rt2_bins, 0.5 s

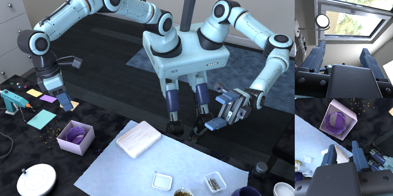R 277 -609 179, 8 18 -98, -99 -6 -9, 35. L 527 -210 247, 36 -88 31, -13 28 95, 76. Camera 920 -533 726, -71 22 -67, 30 95 0

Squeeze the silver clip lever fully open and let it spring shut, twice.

1 128 128 128 128 128 128 159 128 128 128 128 128 128 48
